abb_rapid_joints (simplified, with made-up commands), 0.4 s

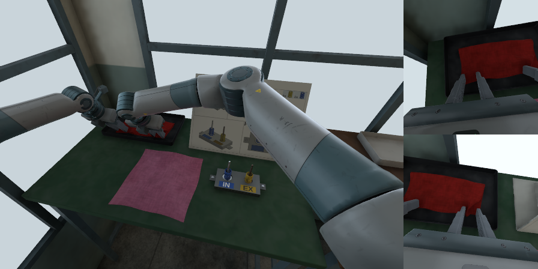R joints 94 0 -107 72 -112 79 -77, 760 35 22, 45 -21 -86, -44 -90 0, 33. L joints 87 33 -96 74 81 -53 18, 842 201 22, 46 -22 -86, -44 -90 0, 33. Torso joints 620. Base. Head -13 41. Camera 138 -18 534, 74 -17 -65, -23 -97 0
T_ROB_R: MoveAbsJ [93.6,-0.3,-107.4,71.6,-111.6,79.4,-76.9], v10, fine, tool0;
T_ROB_R: g_MoveTo 33.0;
T_ROB_L: MoveAbsJ [87.2,33.4,-95.8,73.7,80.6,-52.7,18.1], v10, fine, tool0;
T_ROB_L: g_MoveTo 33.4;
Set_torso [620.1];
Set_base [0.0,0.0,0.0];
Set_head [-13.1,40.6];

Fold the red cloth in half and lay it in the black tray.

T_ROB_R: MoveAbsJ [93.5,0.2,-107.5,72.1,-111.4,79.4,-77.0], v20, fine, tool0;
T_ROB_R: g_MoveTo 32.8;
T_ROB_L: MoveAbsJ [86.9,33.4,-95.7,72.6,81.1,-52.8,17.0], v20, fine, tool0;
T_ROB_L: g_MoveTo 33.2;
